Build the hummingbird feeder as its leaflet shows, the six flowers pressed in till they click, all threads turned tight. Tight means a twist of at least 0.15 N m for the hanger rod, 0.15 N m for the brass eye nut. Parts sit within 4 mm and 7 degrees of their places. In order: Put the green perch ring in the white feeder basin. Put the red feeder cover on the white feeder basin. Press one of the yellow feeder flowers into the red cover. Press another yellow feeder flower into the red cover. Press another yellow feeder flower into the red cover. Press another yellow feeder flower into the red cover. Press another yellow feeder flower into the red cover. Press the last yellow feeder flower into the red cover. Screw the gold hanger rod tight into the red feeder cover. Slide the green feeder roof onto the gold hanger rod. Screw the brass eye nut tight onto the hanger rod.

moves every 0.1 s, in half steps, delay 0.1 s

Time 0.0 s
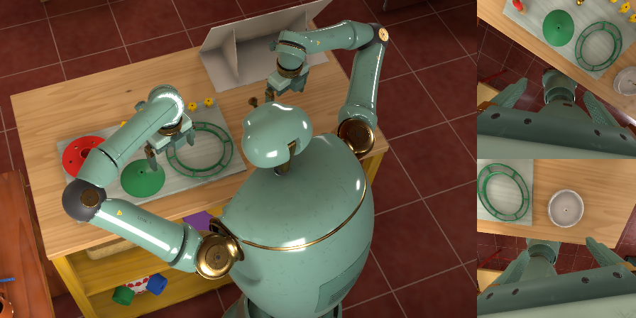C558 R540837512500600499575500566110e599807544 L463832464500600499575501566110e424782403

hold
R502494498 L502494498
R502482498e506480494 L502482498e511472491
R502466496e511460489 L502466496e519450485
R504452496502500502500e511446485 L504450496502500502500e523438483
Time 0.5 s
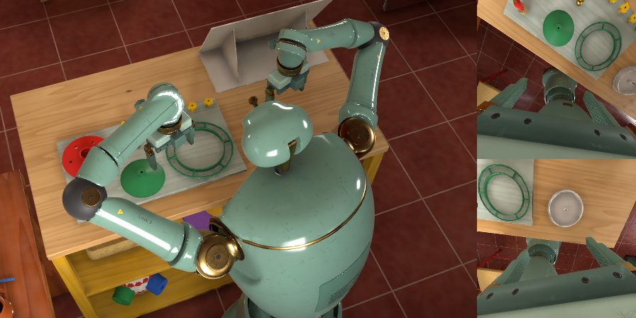C558 R540833512500600499576500566110e600803543 L463828463500600499575501567110e426777401

R502444496e509444484 L504444496e523438485
R500446500e509444484 L500446500e521442487
R500454500e507448486 L500454500e517450489
R500458500e507454488 L500458500e512456493
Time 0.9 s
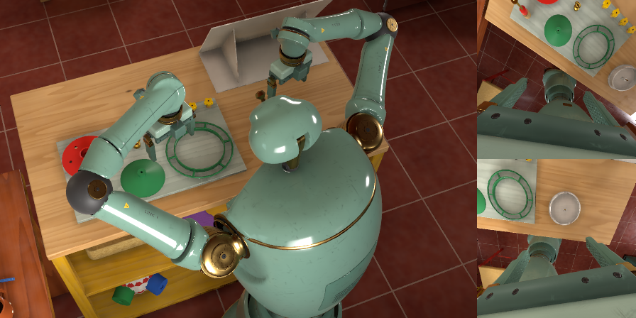C558 R541822512500600500575500566110e602792540 L463817463499600500575501567110e430765399

R500458500e507454488 L500460500e512456493
R500460500e507456488 L500460500e512456493
R500464500e505458490 L500464500e510458495
R500460500e505454490 L500460500e510454495
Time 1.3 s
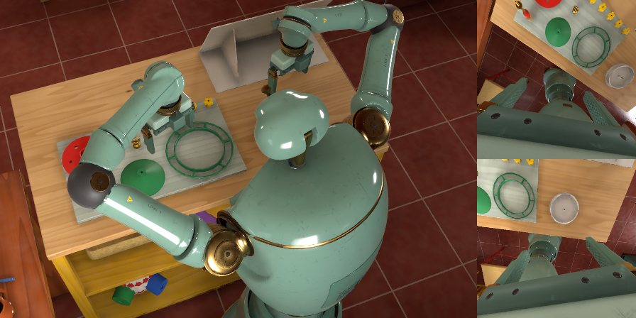C558 R540814512500600500576500566110e603783538 L463809463499600500575501567110e433756397

R500458500e507450488 L500458500e512452495
R500464500500500498500e507454490 L500466500500500500500e510456497
R500480500e504470494 L498480502e506470498
R498494502e502488498 L498494502
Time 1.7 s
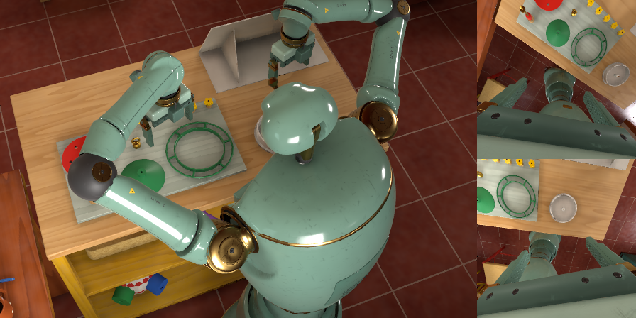C558 R540807512500600500576500566110e604774536 L463802463499600500575501567110e435747397

hold
hold
L502496498500500500500
hold
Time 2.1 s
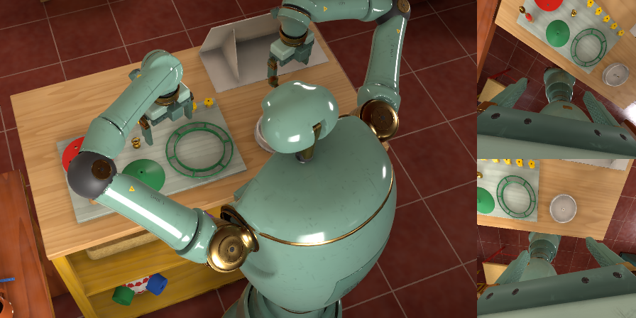C558 R540807512501600500576500566110e604774536 L463803463499600499575501567110e435747397

B500500498
B500500491
L500498500 B500500481
B500500469
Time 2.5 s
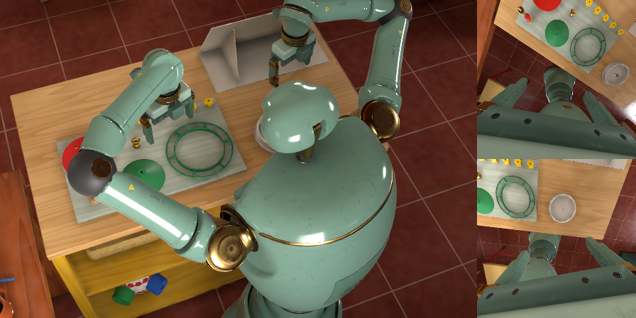C558 R543807513501600500577500564110e608773534 L464803466499600499576501565110e435747400

B500500458
B500500449
B500500440
B500500432
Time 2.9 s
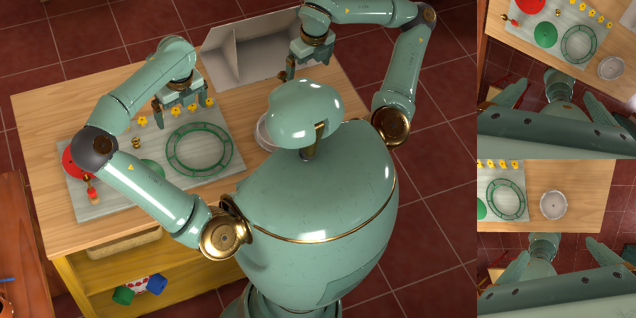C558 R557807513501600500585500552110e625773525 L473803478499600500585501553110e434747417

B500500426
B500500422
B500500419
B500500417
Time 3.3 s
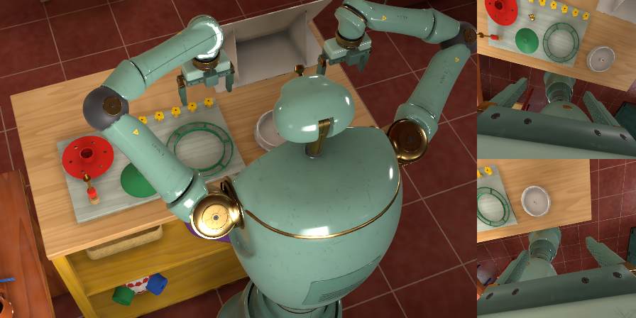C558 R580807509500600500595500532110e648773506 L490803494499600500594501533110e439747443

B500500417
B500500419
B500500423
B500500428
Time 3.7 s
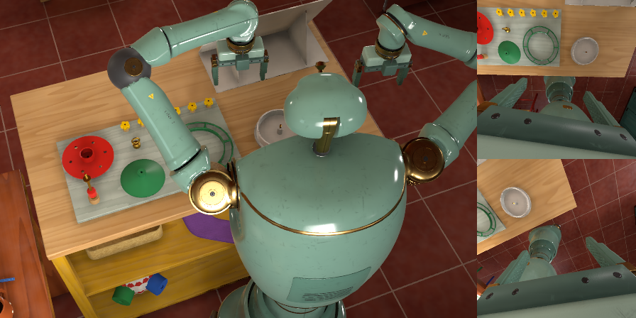C558 R602807500500600500600500509110e668773481 L511802506499600500599501510110e450747468

B500500435
B500500443
B500500452
B500500461
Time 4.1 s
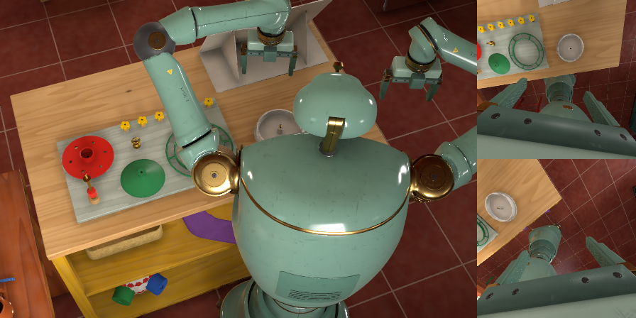C558 R617807490500600500600500492110e678773460 L528802511499600500600501493110e461747484

B500500472
B500500484
hold
hold
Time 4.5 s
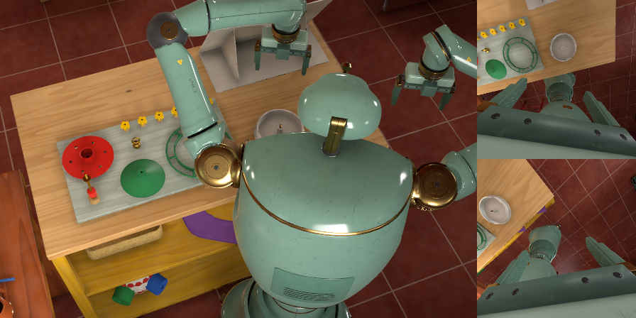C558 R621807486500600500599500486110e681773453 L534802512499600500599501487110e465747489

hold
hold
L494518498500500500495
L484540495500500500484
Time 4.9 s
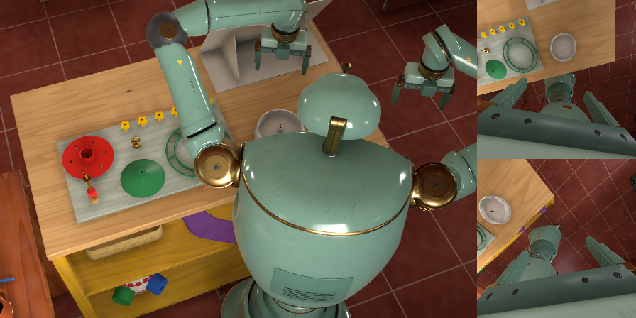C558 R621807486500600499599500486110e681773453 L533804512499600500599501488106e464748490

L474568495500502500500
L468584494500502498488
L466596492
L464600492500502500488
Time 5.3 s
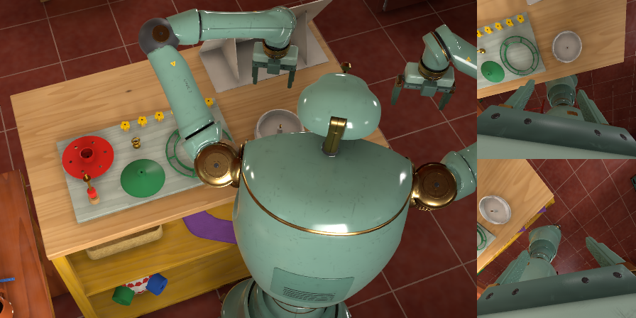C558 R621807486500600499599500486110e681773453 L527821511499600500599501487082e458757493

L462602492500502500500
L462602492500502498488
L464602492
L464602492500502500488
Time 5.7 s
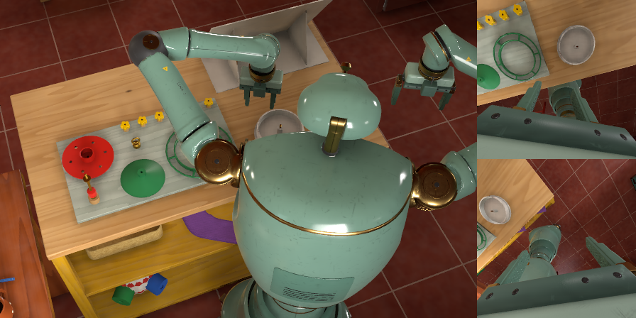C558 R621807486500600500599500486110e681773453 L518845510500600500599500486046e451770495

L464600492
L464600492502502498488
L464600492
L464600492500500498489
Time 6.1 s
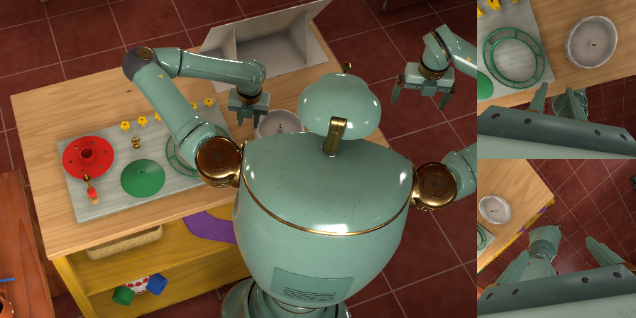C558 R621807486500600499599500486110e681773453 L511864508500600500599500484034e445784495

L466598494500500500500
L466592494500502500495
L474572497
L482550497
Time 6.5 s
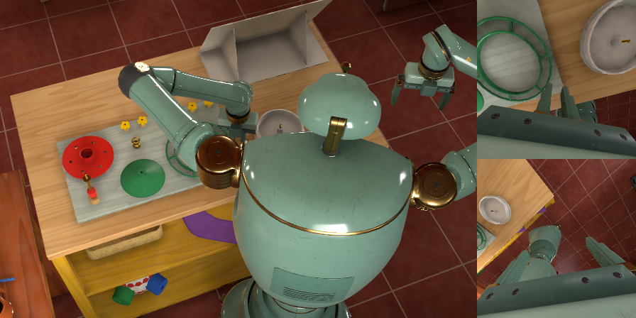C558 R621807486500600499599500486110e681773453 L505884507500600499599500483018e442796493

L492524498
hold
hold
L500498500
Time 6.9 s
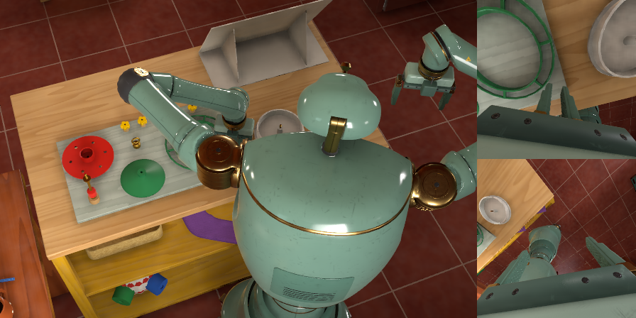C558 R621807486500600499599500486110e681773453 L503887507500600500599500483018e441797493

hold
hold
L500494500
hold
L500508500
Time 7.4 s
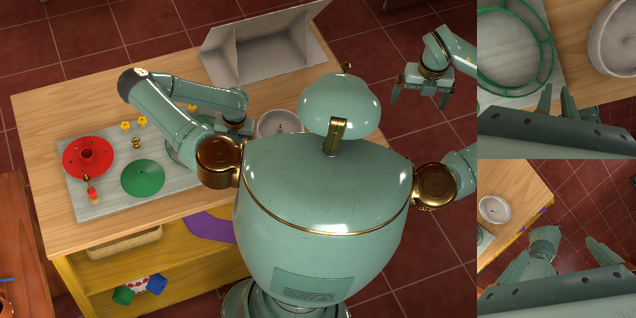C558 R621807486500600499599500486110e681773453 L504886507500600500599500483018e441797492

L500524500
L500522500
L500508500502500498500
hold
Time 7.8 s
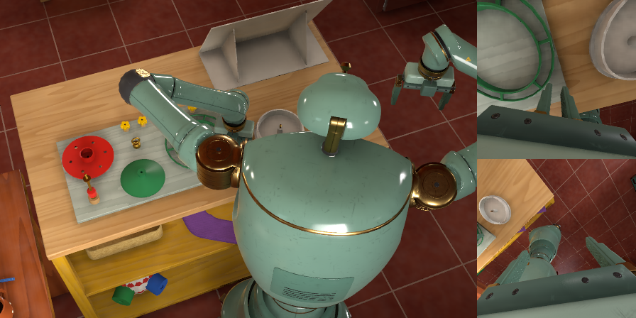C558 R621807486500600499599500486110e681773453 L504890507500600500599500483018e442799493

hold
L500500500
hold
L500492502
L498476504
